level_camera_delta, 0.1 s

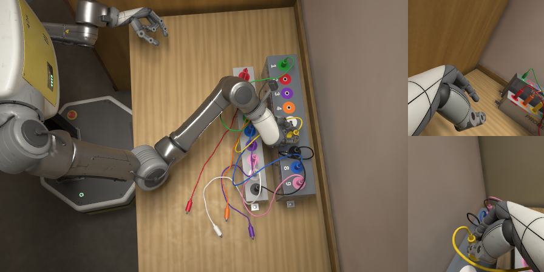R 260 1255 321, 70 71 11, 16 0 -99, 1, tips 16 38 134, 18 62 136, 7 49 68, -11 47 60. L -151 1300 659, 66 51 -56, -65 0 -76, 12, tips 15 -30 134, 17 -71 135, 7 -47 80, -11 -44 71. Base. Camera 1460, -1 97 24, 100 1 0

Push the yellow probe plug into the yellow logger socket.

R501502499500500500499t500535483i506464481m500500500r500500500 L500500500500500500499t500499500i500500500m500500500r500500500 B500500500
